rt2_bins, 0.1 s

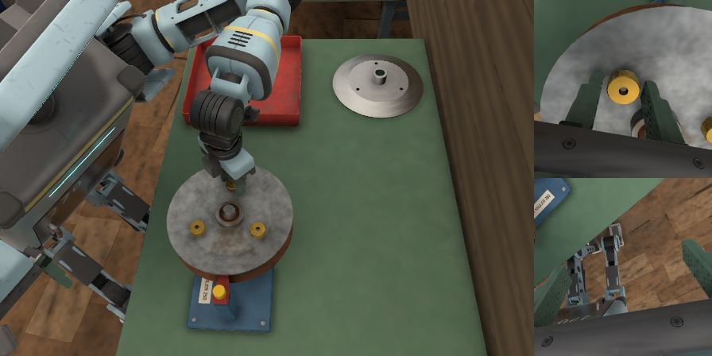R 354 -247 355, 0 0 -100, 0 -100 0, 110. L 382 146 149, 0 0 -100, 94 -33 0, 38. Base. Camera 712 -211 882, -31 45 -84, 87 49 -6

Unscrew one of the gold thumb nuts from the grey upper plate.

0 128 128 128 128 128 128 0 128 128 128 128 128 128 160 128 128 128
